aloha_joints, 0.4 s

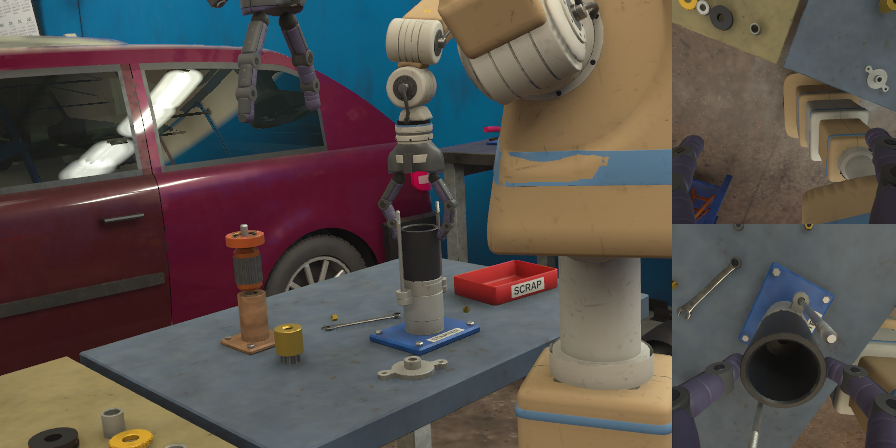R joints 114 29 -118 124 -65 7 1, 320 -216 182, 0 0 -100, -100 -3 0, 58, tips 0 -38 146, 0 36 146. L joints 159 28 -122 115 -71 54 -102, 301 240 426, 0 0 -100, 0 -100 0, 126, tips 0 75 146, 0 -74 147. Torso joints 561. Base. Camera -155 1044 470, 44 -88 -19, -90 -43 -7
[2.774, 0.495, -2.137, 2.007, -1.242, 0.951, -1.774, 1.00, 0.000, 0.075, 0.146, 0.000, -0.074, 0.147, 1.985, 0.499, -2.065, 2.164, -1.135, 0.131, 0.009, 0.46, 0.000, -0.038, 0.146, 0.000, 0.036, 0.146, 0.561, 0.000, 0.000, 0.000]

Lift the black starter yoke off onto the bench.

[2.774, 0.495, -2.137, 2.008, -1.242, 0.951, -1.773, 1.00, 0.000, 0.075, 0.146, 0.000, -0.074, 0.147, 2.007, 0.504, -2.052, 2.171, -1.145, 0.156, 0.015, 0.33, 0.000, -0.010, 0.138, 0.000, -0.004, 0.132, 0.561, 0.000, 0.000, 0.000]
